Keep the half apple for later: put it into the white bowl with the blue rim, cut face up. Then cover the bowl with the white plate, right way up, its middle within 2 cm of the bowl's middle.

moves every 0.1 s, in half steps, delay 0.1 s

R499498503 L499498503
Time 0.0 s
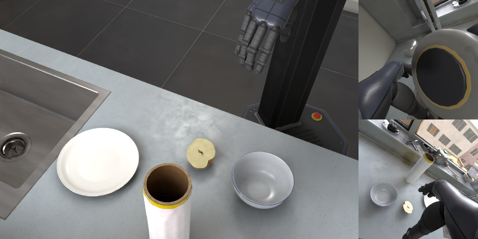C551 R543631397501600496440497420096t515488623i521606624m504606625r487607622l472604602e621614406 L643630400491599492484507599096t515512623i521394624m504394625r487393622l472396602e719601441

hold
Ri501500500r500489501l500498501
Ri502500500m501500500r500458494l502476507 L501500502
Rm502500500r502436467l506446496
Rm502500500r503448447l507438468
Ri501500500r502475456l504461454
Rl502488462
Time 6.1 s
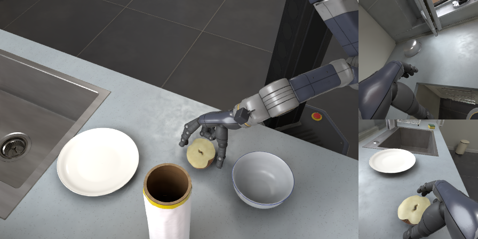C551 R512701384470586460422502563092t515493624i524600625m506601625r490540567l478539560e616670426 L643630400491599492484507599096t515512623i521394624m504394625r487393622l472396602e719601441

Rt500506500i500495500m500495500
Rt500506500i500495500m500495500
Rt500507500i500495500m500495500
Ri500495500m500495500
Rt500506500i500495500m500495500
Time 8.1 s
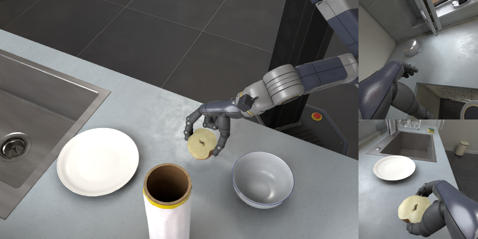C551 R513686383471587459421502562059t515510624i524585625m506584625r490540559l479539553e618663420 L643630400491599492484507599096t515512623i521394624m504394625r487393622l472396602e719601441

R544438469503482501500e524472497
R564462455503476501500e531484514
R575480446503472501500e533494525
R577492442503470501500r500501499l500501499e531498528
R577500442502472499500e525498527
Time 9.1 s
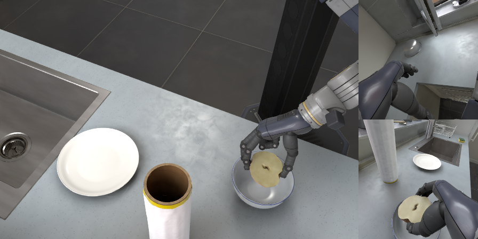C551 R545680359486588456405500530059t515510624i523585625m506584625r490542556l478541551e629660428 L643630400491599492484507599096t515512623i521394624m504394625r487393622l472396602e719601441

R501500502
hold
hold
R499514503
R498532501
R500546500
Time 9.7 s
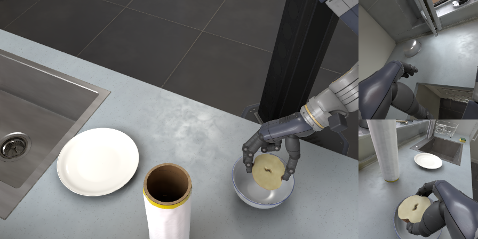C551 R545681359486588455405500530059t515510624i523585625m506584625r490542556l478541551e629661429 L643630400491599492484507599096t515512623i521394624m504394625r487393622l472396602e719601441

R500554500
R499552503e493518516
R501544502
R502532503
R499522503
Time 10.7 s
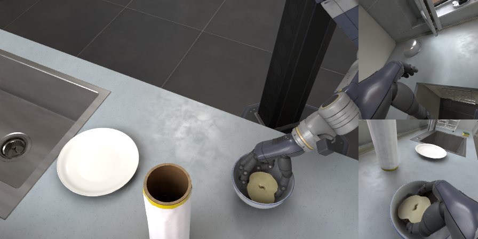C551 R545698359486588455405500530059t515510624i523585625m506584625r490542556l478541551e626668435 L643630400491599492484507599096t515512623i521394624m504394625r487393622l472396602e719601441

Rt500499500i500501500m500501500r500499500
Rt500498500i500502500m500502500r500499500
Rt500497500i500503500m500503500
Rt500496500i500504500m500504500
hold
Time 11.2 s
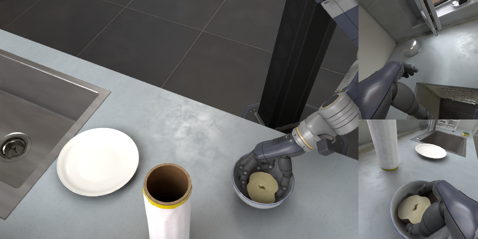C551 R545698358486588455405500530066t515507624i524588625m506587625r490542556l478541551e626668435 L643630400491599492484507599096t515512623i521394624m504394625r487393622l472396602e719601441

Ri500501500r500499502l500499502
R499496503t500498500
R501486502t500497500
R501472502t500498500r500500502l501500502
R499454503
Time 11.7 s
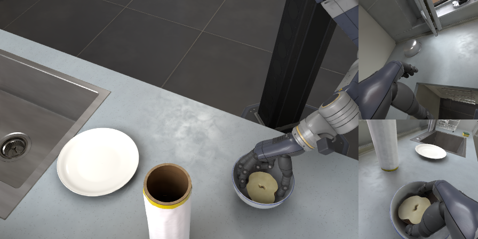C551 R545697359486588455405500530070t515504624i524590625m506590625r490541558l478540553e627668435 L643630400491599492484507599096t515512623i521394624m504394625r487393622l472396602e719601441

R497442502r500500502
R493436504t500501500r500500504l500500502e510468473
R489438504r500499504e509466472
R489450504r500500505
R490466503r500500502l500500502
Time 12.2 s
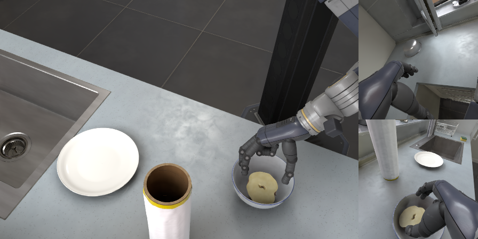C551 R544682359486588455405500530071t515504624i524590625m506590625r490540563l478540556e629661429 L643630400491599492484507599096t515512623i521394624m504394625r487393622l472396602e719601441

R495482503r500500502
hold
Rl500500501
hold
R499498503t500504500i500496500m500496500l501499502
R491500508498506497500t500512500i500488500m500488500
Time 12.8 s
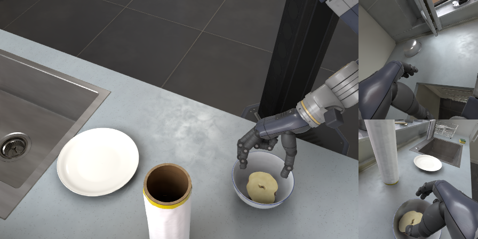C551 R543678359486588455405500530070t515505624i524589625m506589625r490540566l478540558e629659427 L643630400491599492484507599096t515512623i521394624m504394625r487393622l472396602e719601441

R479500515497512495500i500488500m500488500
R464502521495520491500t500511500i500488500m500488500
R454502528493528488500t500510500i500488500m500488500
R448504531490532487500t500509500i500489500m500490500
R447504532489532486500t500509500i500495500m500495500
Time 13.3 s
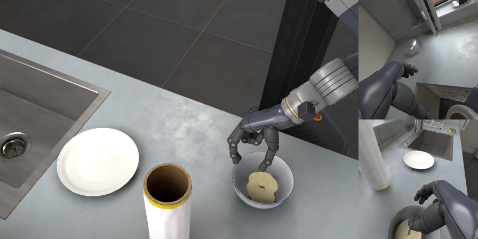C551 R533679365484587453413511549034t515521625i524570626m506570626r490540566l479539559e625656420 L643630400491599492484507599096t515512623i521394624m504394625r487393622l472396602e719601441

R445502533491532485500t500503500i500497500m500497500
R446502534492532486500t500499500m500499500e468472458
R446504534492532486500t500504499i500496499m500496499r500500499
R447502532490532487500t500502500i500499500m500499500r500500501
R447502532490530487500t500505499i500498499m500498499r500500499
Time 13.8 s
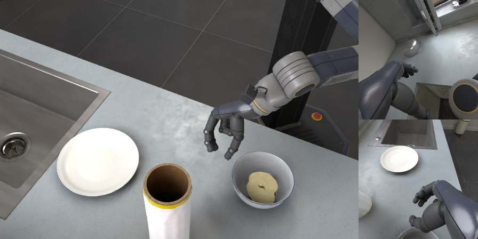C551 R518680373481585451435527571024t515527624i524565625m506566625r490540566l479539559e615649409 L643630400491599492484507599096t515512623i521394624m504394625r487393622l472396602e719601441

R447504532491530485500t500500501i500501500m500501500r500500501
R446504534491532485500t500499500i500501500
R448502533492532486500
R447502532490532487500
R447502532490532487500e439468471
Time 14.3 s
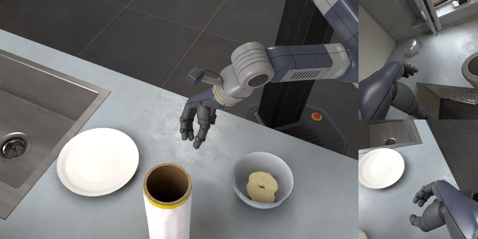C551 R504681380479584450460539583025t515526624i524566625m506566625r490540566l479539559e603644401 L643630400491599492484507599096t515512623i521394624m504394625r487393622l472396602e719601441

R448502533489532486500
R448502533491532485500t500501500
R448502533492532486500
R448502533492532486500
R448502533490532487500
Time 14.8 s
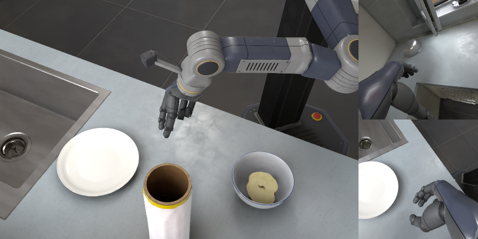C551 R487682389474583450496551586024t515527624i524566625m506566625r490540567l479539559e580635394 L643630400491599492484507599096t515512623i521394624m504394625r487393622l472396602e719601441

R447502532490532487500
R448502531492532486500
R449500532491530485500
R448502533489530486500
R448506533490532487500e423478520
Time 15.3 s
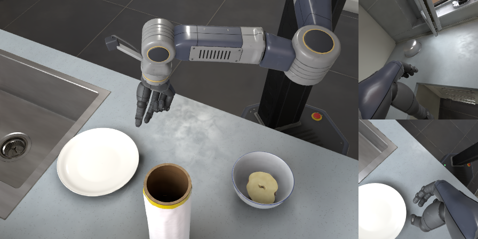C551 R474683397471582451525556579024t515527624i524566625m506566625r490540567l479539559e563631395 L643630400491599492484507599096t515512623i521394624m504394625r487393622l472396602e719601441

R453524530491528489500
R460542523492524491500 L502498503
R477548516496516493500
R492540507
R499522503
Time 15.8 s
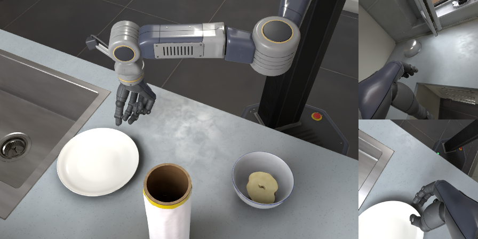C551 R463692403468582453546557568024t515527624i524566625m506566625r490540567l479539559e545630401 L643630400491599492484507599096t515512623i521394624m504394625r487393622l472396602e719601441

R502504503
hold
hold
R498510497
R496524493
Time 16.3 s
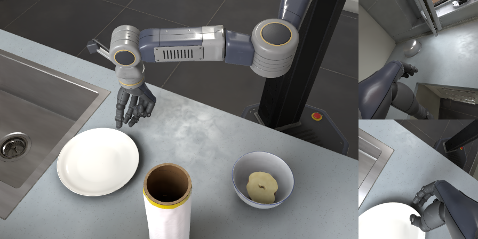C551 R463694403468582453546557568024t515527624i524566625m506566625r490540567l479539559e545632402 L643630400491599492484507599096t515512623i521394624m504394625r487393622l472396602e719601441

R496530493
R497528495
R496522493e491504505
R495514491
R492506491
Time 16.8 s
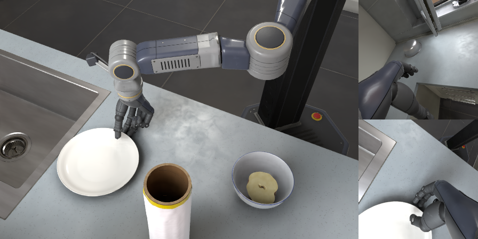C551 R462702399468582453546557568024t515527624i524566625m506566625r490540567l479539559e543635403 L643630400491599492484507599096t515512623i521394624m504394625r487393622l472396602e719601441

R491502489
R491500489
R493500488m500501501
R496500493
Rm500502501
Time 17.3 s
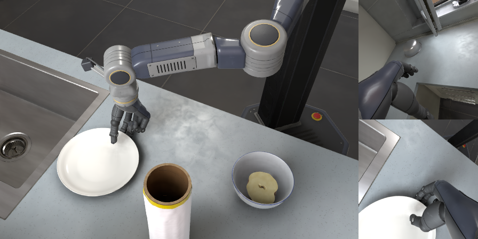C551 R460702397468582453546557568024t515527624i524566625m506566625r490540567l479539559e541635405 L643630400491599492484507599096t515512623i521394624m504394625r487393622l472396602e719601441

R500500500
hold
Rt500504500i500497500m500496500
Rt500505500i500496500m500495500
Ri500496500m500499500
Rt500504500i500502500m500502500
Rt500504500
Rt500504500
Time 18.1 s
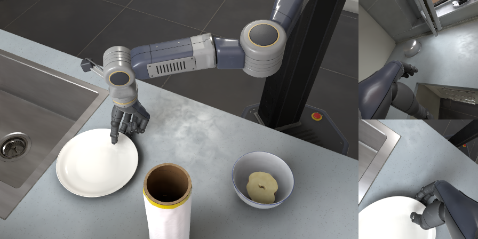C551 R459703396468582453546557568017t515533624i524565625m506564625r490540567l479539559e541635405 L643630400491599492484507599096t515512623i521394624m504394625r487393622l472396602e719601441

Rt500504500
Rt500504500
Rt500504500
Rt500504500
Rt500504500
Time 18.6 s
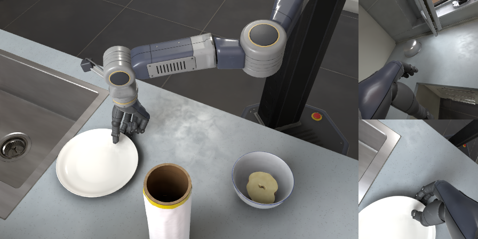C551 R459702396468582453546557568012t515539624i524566625m506565625r490540567l479539559e541635405 L643630400491599492484507599096t515512623i521394624m504394625r487393622l472396602e719601441

Rt500504500
Rt500503499i500499500m500498500r500500499
Rt501511495i499494499m500494498r500500497l500500498
Rt502520490i498489497m500489495
Rt503524487i498487496m499486494r500500497l501500497
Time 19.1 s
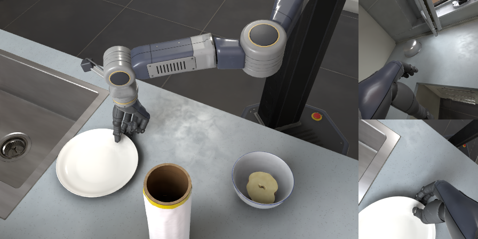C551 R460703397468582453546557568001t516547622i523563625m506563625r490540565l479539558e541635405 L643630400491599492484507599096t515512623i521394624m504394625r487393622l472396602e719601441

Rt503519490r500500497
Ri499488496m499487494r500500497l501501498
R501496502498500501500t503518490r500500497l500500498
R501494502495500503500m500487494r500500497l500500498
R501492502490500506500l500500498
